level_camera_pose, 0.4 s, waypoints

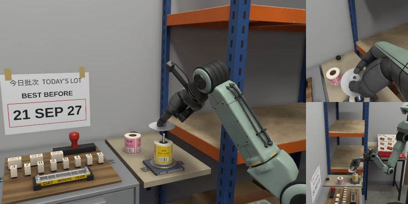R 39 244 873, -59 77 24, 37 -1 93, 11, tips 20 35 148, 21 75 150, 8 54 76, -14 52 68. Base. Camera 1270, 0 21 98, 100 -2 0
R510561468441577524537499593011t500500500i500500500m500500500r500500500 B500500500

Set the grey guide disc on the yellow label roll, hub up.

R511561461441577524537499593000t502515496i502486496m500500501
